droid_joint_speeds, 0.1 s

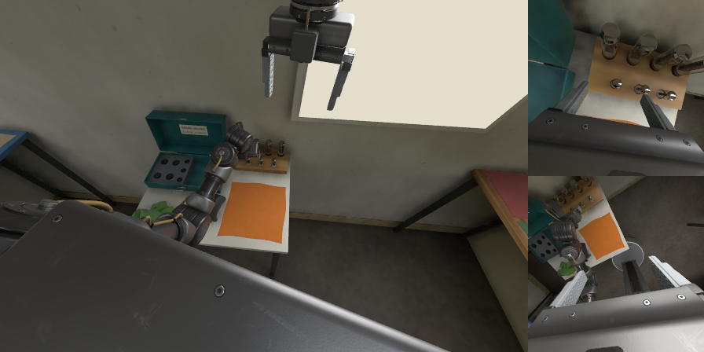R joints 152 -15 -130 85 -27 62 -154, 451 75 533, 0 0 -100, 0 -100 0, 110. L joints 21 7 -5 92 -9 -89 28, 615 286 98, 41 10 -91, 25 -97 0, 92. Torso joints 876. Base. Head 20 55. Camera 118 25 741, 54 20 -82, 34 -94 0

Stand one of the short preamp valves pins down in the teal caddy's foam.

[0.00, 0.00, 0.00, -0.01, 0.00, 0.00, 0.00, 0.00, 0.03, 0.06, -0.09, -0.28, 0.04, 0.27, 0.04, 0.19, 0.000, 0.000, 0.000, 0.00, 0.00, 0.00]
